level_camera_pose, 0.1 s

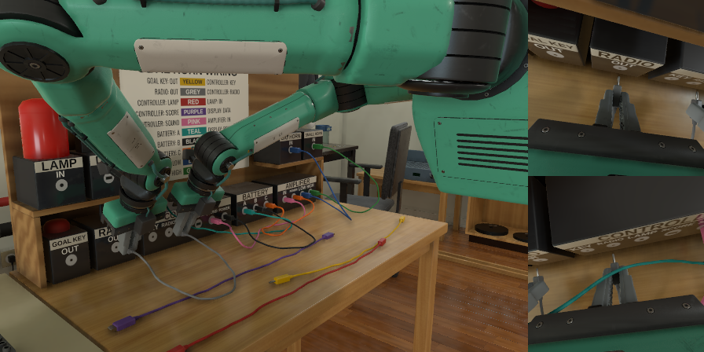R -186 300 929, -42 86 28, 67 10 74, 11. L -276 302 826, -32 86 40, 67 -9 74, 11. Base. Camera 359, 0 19 98, 100 0 0
R454575482458586528567510574011 L431576457468586540567491574011 B500500500

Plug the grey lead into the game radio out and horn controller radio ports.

R454575483458586528567510573000 L431576457468586540567491574000
